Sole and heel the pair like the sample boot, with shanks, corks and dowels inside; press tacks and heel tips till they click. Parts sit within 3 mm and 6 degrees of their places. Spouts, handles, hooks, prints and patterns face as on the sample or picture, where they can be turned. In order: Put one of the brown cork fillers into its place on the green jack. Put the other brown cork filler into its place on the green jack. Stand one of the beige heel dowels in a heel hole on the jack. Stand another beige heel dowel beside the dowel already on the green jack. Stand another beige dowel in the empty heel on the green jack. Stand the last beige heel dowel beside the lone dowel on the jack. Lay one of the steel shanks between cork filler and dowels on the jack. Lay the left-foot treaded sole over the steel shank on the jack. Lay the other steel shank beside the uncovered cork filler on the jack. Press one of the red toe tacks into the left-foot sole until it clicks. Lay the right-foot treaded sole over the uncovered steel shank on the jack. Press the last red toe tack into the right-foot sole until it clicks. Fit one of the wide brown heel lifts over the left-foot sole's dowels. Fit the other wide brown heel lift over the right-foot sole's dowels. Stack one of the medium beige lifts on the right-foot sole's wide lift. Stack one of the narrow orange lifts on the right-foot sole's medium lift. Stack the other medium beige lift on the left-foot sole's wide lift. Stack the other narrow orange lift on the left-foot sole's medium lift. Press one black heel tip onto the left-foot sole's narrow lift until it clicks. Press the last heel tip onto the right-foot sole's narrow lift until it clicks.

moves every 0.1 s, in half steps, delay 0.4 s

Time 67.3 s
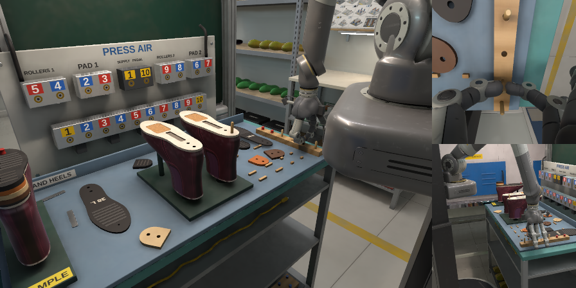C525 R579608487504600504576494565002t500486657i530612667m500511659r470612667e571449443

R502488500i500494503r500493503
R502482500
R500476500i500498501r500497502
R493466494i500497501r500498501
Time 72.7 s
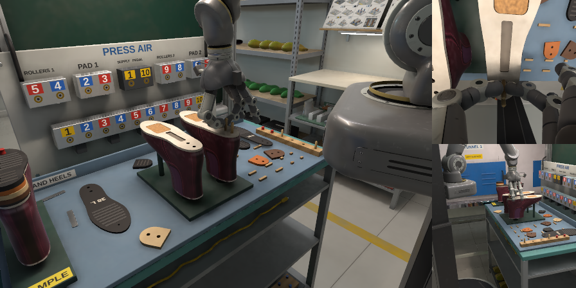C525 R504568427505600504576493565001t500487657i530594676m500511659r470595676e542418385

R500500498t500512493m500481489
Rt500504498m500493497
R502500498t500499500m500501500
Rt500497500m500502500
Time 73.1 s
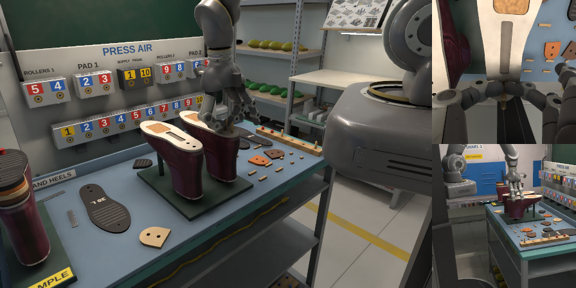C525 R504569427505600504576493565001t500487657i530594676m500511659r470595676e541419385

Rt500496500m500504500
Rt500495500m500505500
Rt500492500i500515492m500507500r500514492
Rt500494501i500517491m500506501r500520489
Rt500498501i500517490m500502501r500520488
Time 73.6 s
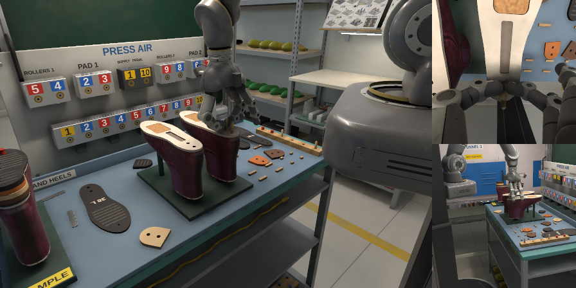C525 R504569427506600504576493565004t500485657i530594676m500512659r470595676e542419385

Ri500516489m500500501r500517489
Ri500513490r500511491
Ri500509492r500507494
R500496500i500505496r500504497
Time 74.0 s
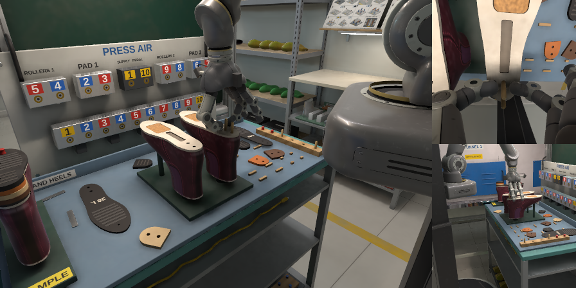C525 R504569427505600504576493565017t500478657i530608669m500519659r470610668e542419385

R500472500
R500444500
R503452496495500503500
R503480496492498511500
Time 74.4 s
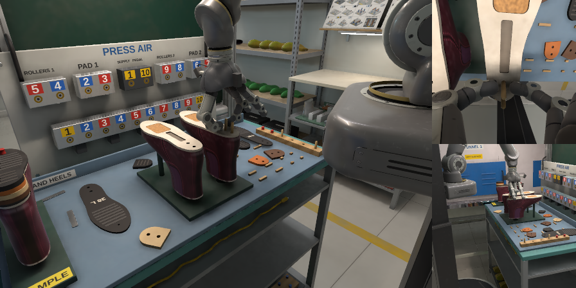C525 R504569427505600504576493565016t500479658i530622659m500519660r470623658e542419385

R500498500494500509500
hold
hold
hold
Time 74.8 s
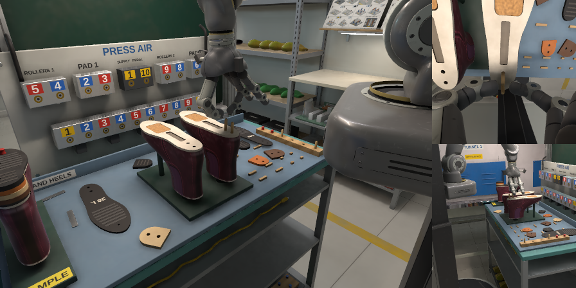C525 R504560426503600502576496565016t500479658i530625657m500519660r470625657e548415382

Rt500502500m500497500
R502502500t500505500m500495500
R500504500m500495500
R500508500t500504500m500495500
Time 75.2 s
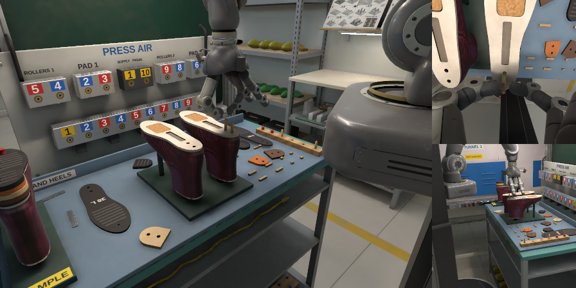C525 R504560426500600500576500565016t500479658i530625657m500519660r470624657e550415383

R500510500t500504500m500495500
R500510500t500504500m500495500
R500510500t500504500m500495500
R500510500t500504500m500496500
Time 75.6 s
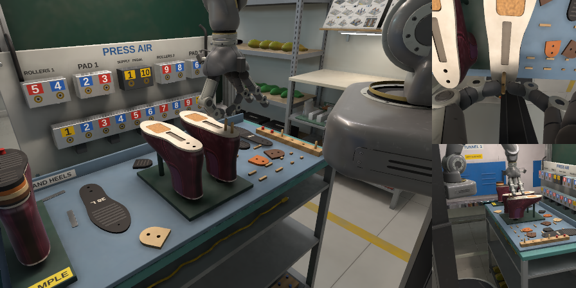C525 R504560426500600500576500565008t500483658i530625657m500514660r470624657e550415383

R500510500t500504497m500492495
R500510500t500513490i500497503m500477483r500497503
R500512500t500522483i500493506m500465470r500493506
R500512498t500525480i500492506m500462465r500491508
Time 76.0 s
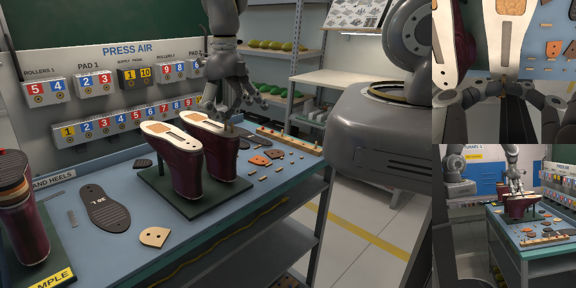C525 R504563426500600500576500565000t500486659i530625657m500510661r470624657e548416384

R502510498t500526480i500492506m500461465r500492506
Ri500492506r500492506
R503506496i500492505r500494504
Rt500526479i500492505m500462466r500498501
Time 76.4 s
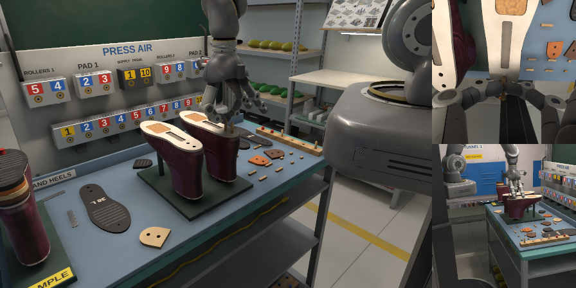C525 R504564426500600500576500565000t500486658i530620661m500510660r470620661e547416385

Ri500492505
R503506496i500492505r500502498
R503510496i500492505
R503512495
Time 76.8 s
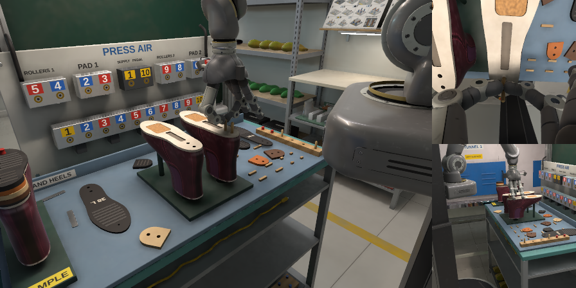C525 R504565427500600500576500565000t500486659i530610668m500509660r470607671e547416385

R503514495
R503516495
R503518495
hold
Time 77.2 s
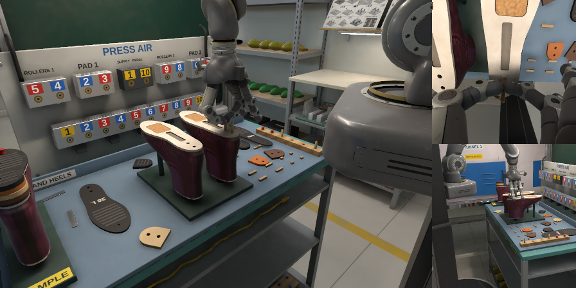C525 R504565427500600501576500565000t500486659i530600674m500510660r470602674e546417385

hold
hold
hold
R504500493t500520486m500468476r500505497
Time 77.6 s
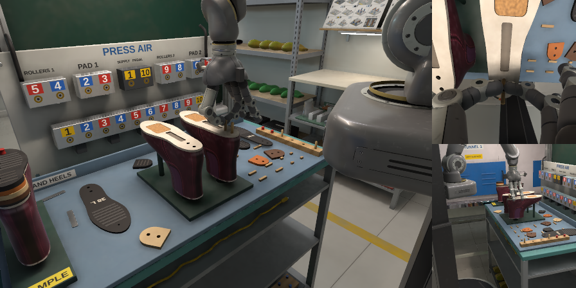C525 R504566427500600501576500565000t500487658i530599675m500510660r470602674e545417386

R504490493t500507496m500487494r500502499
R504484493t500499500m500500499r500501500
R504478493t500497499m500502499r500499500
R503482495t500496500m500503499
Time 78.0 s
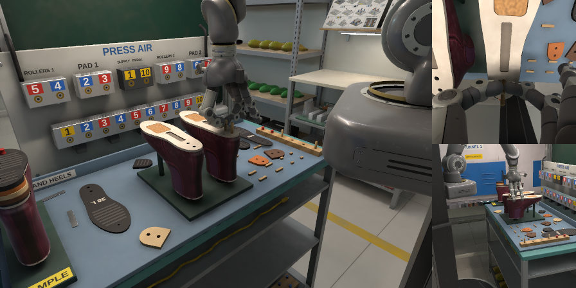C525 R504567427500600500576499565000t500487658i530599675m500510660r470602674e545417386

Rt500495500m500504500r500498502
Rt500492500i500513492m500509500r500510494
Ri500515491m500508499r500516489
Rt500499499i500516490m500503499r500517488
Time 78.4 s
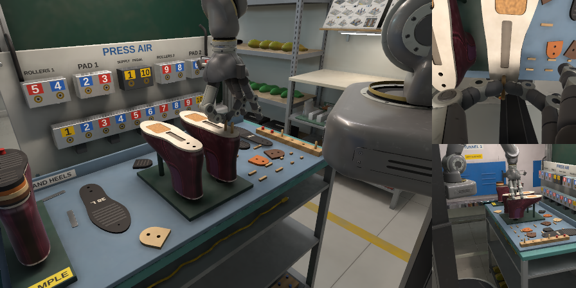C525 R504563426500600500576500565002t500485658i530599675m500511661r470601674e547416384

Rt500500499i500513490m500501500r500513490
Ri500509492r500509492
Ri500508493
R500498500t500500501r500504497
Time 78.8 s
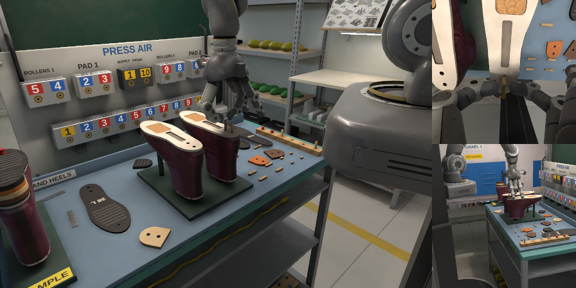C525 R504563426500600500576500565017t500478658i530611668m500519660r470612667e548416384

R500488500
R500480500
R500484500
hold
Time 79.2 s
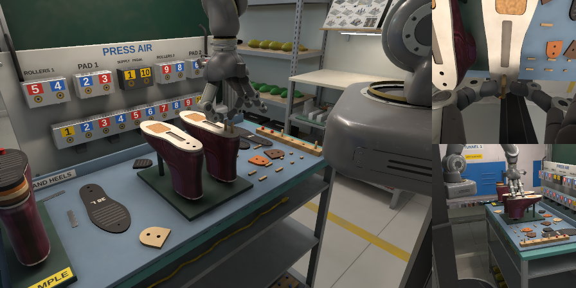C525 R504563426500600500576500565017t500479657i530622659m500519660r470620661e548416384

hold
hold
R502500500t500504500m500495500
R502502502t500505500
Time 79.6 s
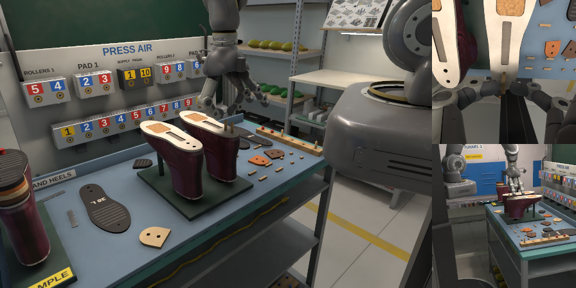C525 R504560426500600500576500565017t500479658i530624657m500519660r470625657e550415383

R500504502t500505500m500494500
R500506502t500504500m500494500
R500508500t500504500m500494500
R500510500500498502500t500504500m500494500
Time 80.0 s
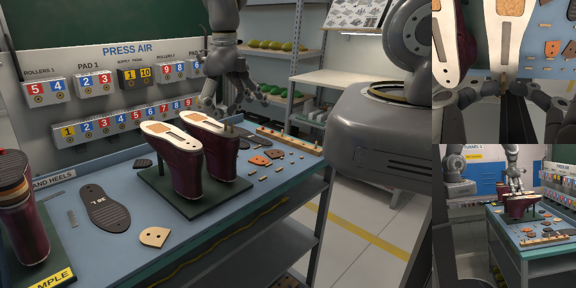C525 R504560426500600500576500565013t500481658i530624657m500517661r470625657e550415383

R500512500t500504499
R500510500500500500500t500505499
R500510500t500502498m500495497r500499501
R500514500t500502498i500498502m500494497r500497503
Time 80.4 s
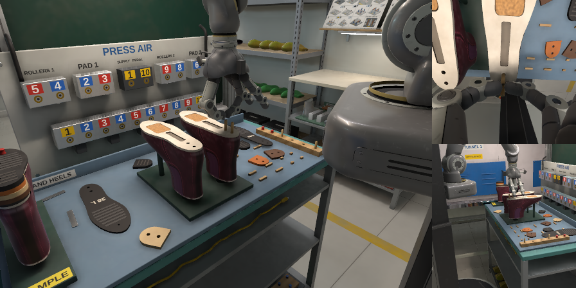C525 R504562426500600500576500565001t500485658i530624657m500510661r470625657e549415383

R500518500i500496503r500496504
R500518500i500495504r500496504
R500518498r500499501
hold
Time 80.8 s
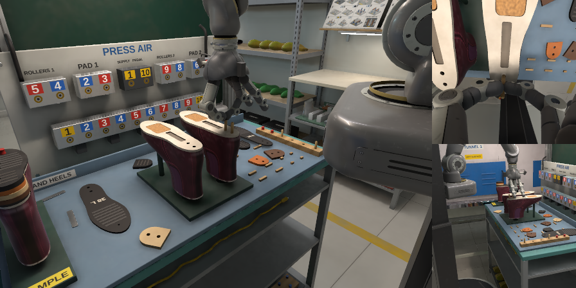C525 R504563427500600500576500565000t500487658i530624657m500509660r470624657e548416384

hold
R500520498
R500524498
R500526498
R502528498
R502528498
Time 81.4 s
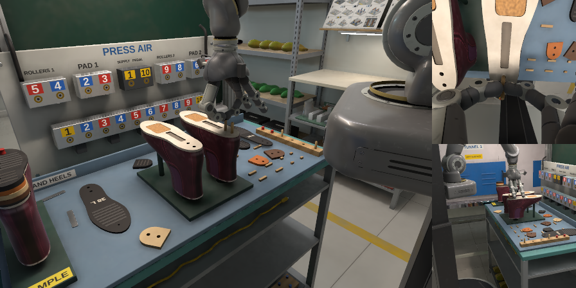C525 R504563427499600500576500565000t500486656i530619661m500509658r470622660e548416385

hold
hold
R502532498
R502534498
R502534498
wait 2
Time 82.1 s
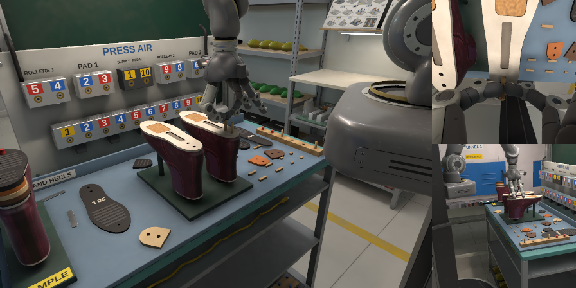C525 R504564427499600500576501565000t500486655i530619661m500509657r470622660e547416385

R502526498t500502501m500496501
R502518498t500500501m500499500
R502512498t500498500m500501500
R502504498t500497500m500503500
R500494500t500496500m500504501
R500484500t500496501i500501499m500506502r500501499
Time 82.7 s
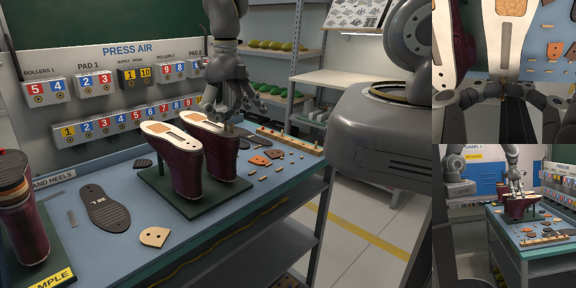C525 R504564427499600500576501565001t500485654i530619661m500510656r470622660e547416385

R500482500t500496503i500503497m500507503r500502498
R500484500t500496503i500504497
R500490500i500504497m500504502r500503497
Rr500504496
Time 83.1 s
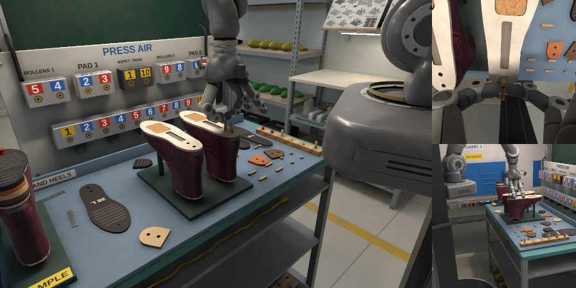C525 R504563427500600500576500565007t500482654i530619661m500513656r470622660e547416385

Rt500499501i500501499m500502501
Rt500499501r500505496
R502500500
R505492503r500503497
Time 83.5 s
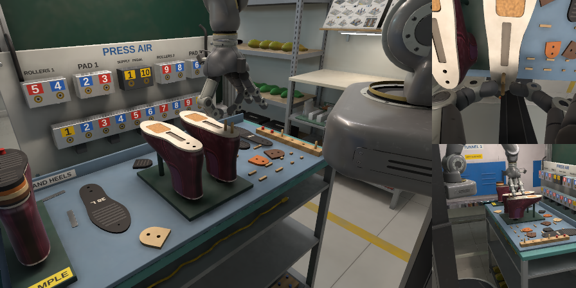C525 R504561427500600500576500565017t500479657i530624658m500519659r470621660e550415383

R514484509
R532484521
R552492533500500498500
R573510544
R585526552500500498500
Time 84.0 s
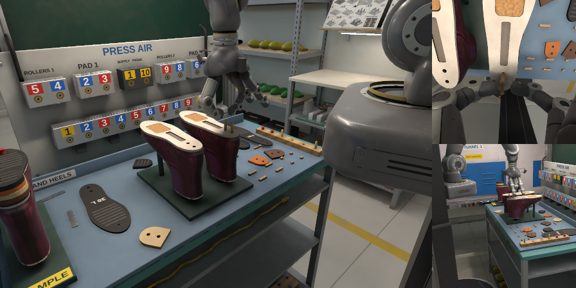C525 R505560427500600500576500565020t500477658i530625657m500520660r470625657e550415383

R588534557
R589538555502500498500
R589540555
R589542555503500496500
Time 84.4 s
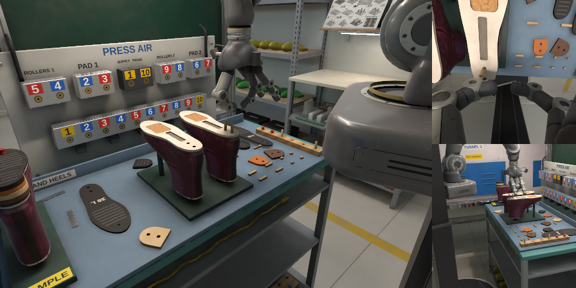C525 R516559434500600500576499565020t500477658i530625657m500520660r470625657e555414384

R589544555
R589544555
R589542553502502498500e527526569
R587544553
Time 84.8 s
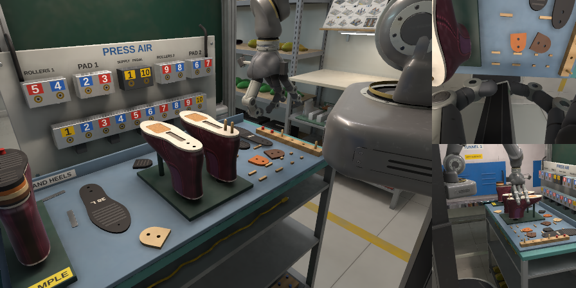C525 R536567446501600501576499565020t500477658i530625657m500520660r470625657e555416394

R587546555502500498500
R585546552503500496500
R583550552
R582554550
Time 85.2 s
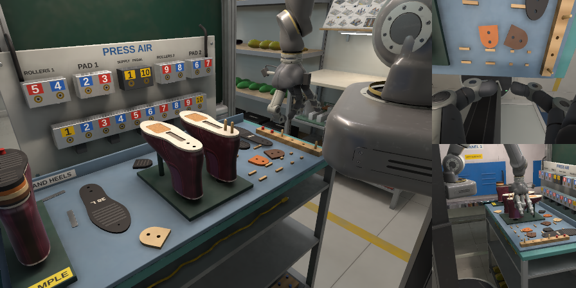C525 R556577458502600501576497565020t500477658i530625657m500520660r470625657e559422409

R567558540502500498500
R549556530
R527544516
R511528506
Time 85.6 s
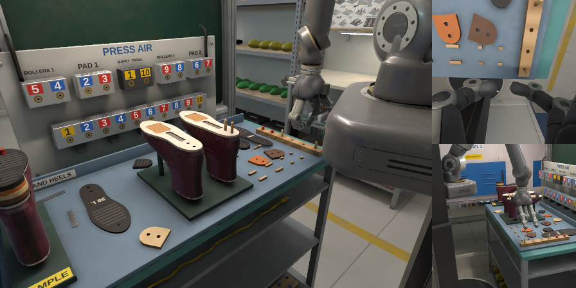C525 R575588471504600502576496565020t500477658i530625657m500520660r470625657e567430424

R502514500
R498504500502500498500
hold
hold
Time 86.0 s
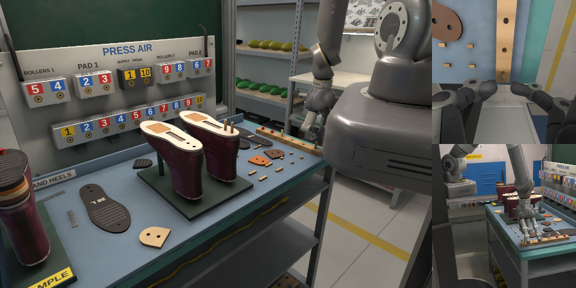C525 R587600477504600502576495565020t500477658i530625657m500520660r470625657e574440436

R500514498
R503528496
R500530498
R500522498
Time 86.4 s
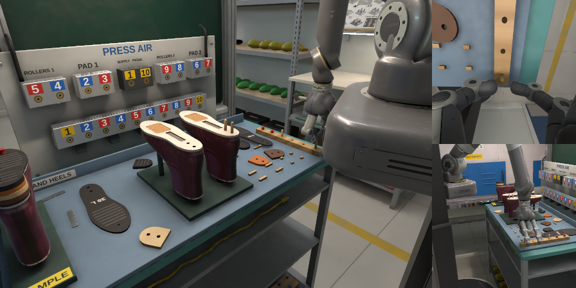C525 R587601478505600503576494565020t500477658i530625657m500520660r470625657e574442437

R500514498
R500508500
hold
hold
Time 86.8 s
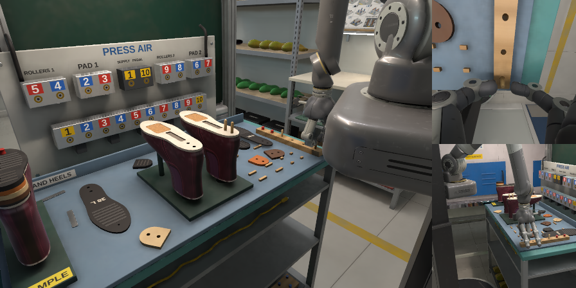C525 R587606478505600503576494565020t500477658i530625657m500520660r470625657e575445440

Rt500504500m500496500
Rt500505500
Rt500505500m500495500
Rt500504500m500495500
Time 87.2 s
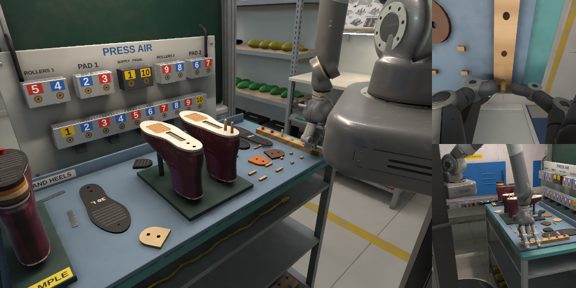C525 R587608477505600504576494565020t500477658i530625657m500520660r470625657e575447441

Rt500503500m500495500
Rt500503500m500495500
Rt500504500m500495500
Rt500503498i500499501m500494497r500499501
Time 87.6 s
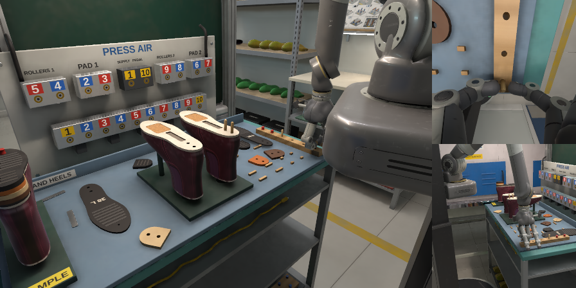C525 R587608477505600504576494565011t500482658i530625657m500516660r470625657e575447441

Rt500511492i500494505m500481487r500494505
Rt500519486i500493506m500470476r500493506
Rt500520485i500492506m500468474r500492506
Rt500521486i500492506m500467475r500492506
Ri500492506r500492506
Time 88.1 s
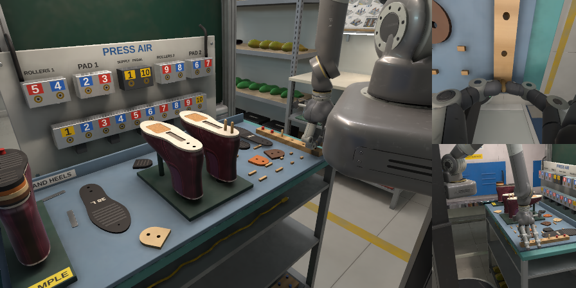C525 R587608477505600504576494565004t500485658i530624657m500511660r470624657e575447441

Ri500492505r500492505
Ri500492505r500492505
Rt500521485i500492505r500492505
R500498500i500492505m500467474r500492505
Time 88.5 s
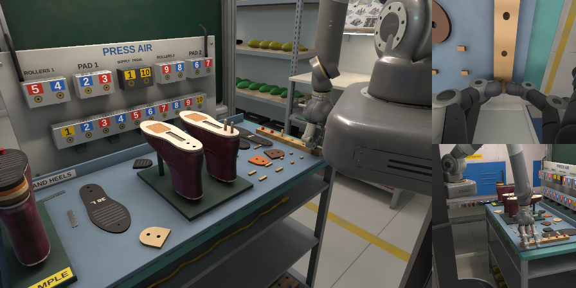C525 R587608477505600504576494565001t500486657i530614665m500510659r470615665e575447441

R500496500i500492505r500492505
R500492500i500493504r500493504
R500486500
R500478500
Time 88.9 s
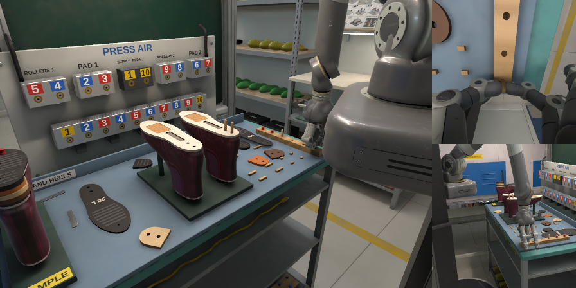C525 R587608477505600504576494565001t500486657i530605671m500510659r470605671e575447441

R498470498
R489456492500492500500
R475444485500480500500
R455438470500464500500
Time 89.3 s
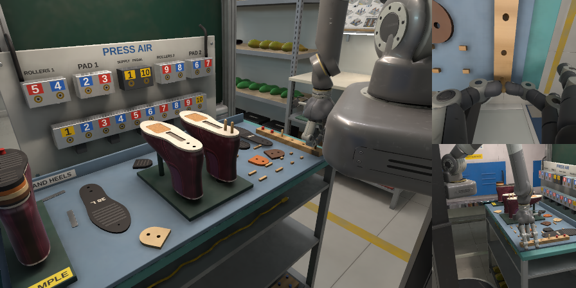C525 R587606477505600504576494565001t500486657i530597676m500510659r470597676e575445440

R439434459500450500500
R430438453500442500500
R425444450498438500500
R419448449498434500500
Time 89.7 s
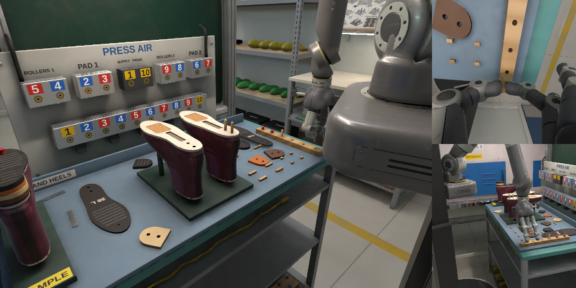C525 R583595475504600505568494573001t500486657i530597676m500510659r470597676e573438433

R417450446498434502500
R418452444498434502500
R417454446498432500500
R417456446498432500500
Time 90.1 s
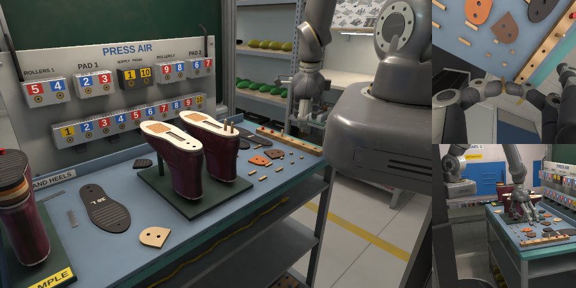C525 R567581464502600507528493596001t500486657i530597676m500510659r470597676e569425418

R415456446498432502500
R415456446498432502500
R415458446498430502500
R413460445498430502500
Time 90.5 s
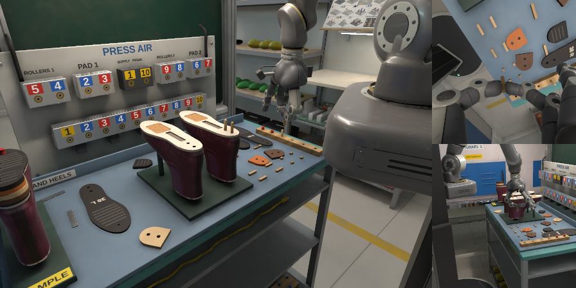C525 R548571452499600506476494597001t500486657i530597676m500510659r470597676e568417403

R413460445500430502500
R413462445500430502500
R411464445498428500500
R409470445498426500500e492502500
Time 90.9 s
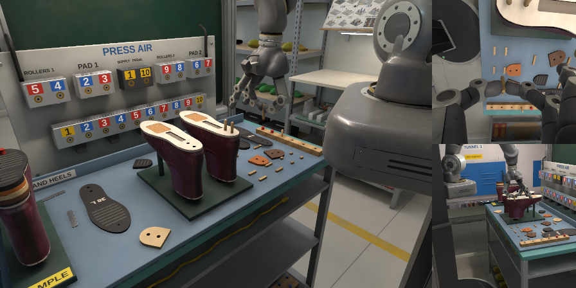C525 R530561439496600505429494570001t500486657i530597676m500510659r470597676e568413391

R412478443498426502500
R416490444498426502500
R416502444498428502500
R419516447498432502500
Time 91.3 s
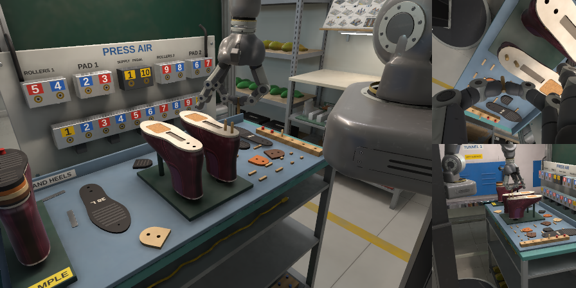C525 R513553428495600503404494529001t500486657i530597676m500510659r470597676e567411384

R428528453498436502500
R446538462500450502500
R464542474500468502500
R482536486500484502500
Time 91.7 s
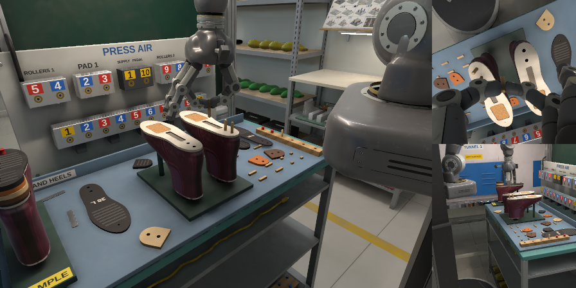C525 R492551414495600498406494465001t500486657i530597676m500510659r470597676e562413388

R495526497
R500514500
R500504500500500500500
hold
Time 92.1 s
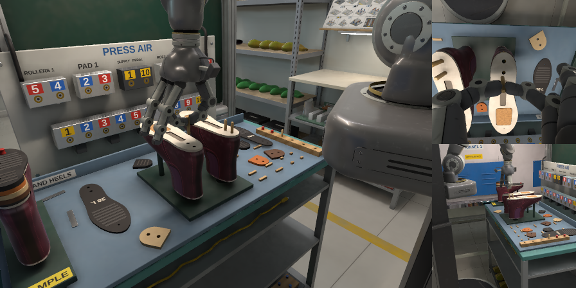C525 R481560406496600496423494436001t500486657i530597676m500510659r470597676e552419398

hold
R502500500
R502504500
R500508502498500498500
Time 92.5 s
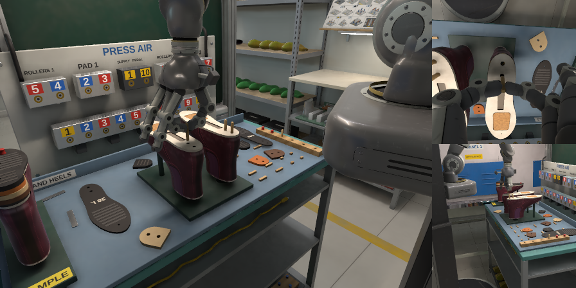C525 R481562406496600496424494435001t500486657i530597676m500510659r470597676e550420400

R500510502
R500510500
R500510498
R500510500
R500500500
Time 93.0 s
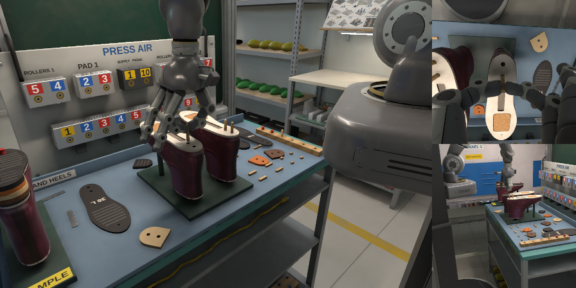C525 R481563406496600496424494435001t500486657i530597676m500510659r470597676e549421401

hold
hold
hold
hold
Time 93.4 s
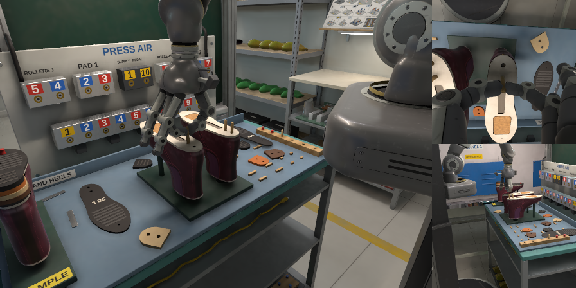C525 R481565406496600495424494435001t500486657i530597676m500510659r470597676e548422402

hold
R500504500
R500510500
R500516500
R500518500
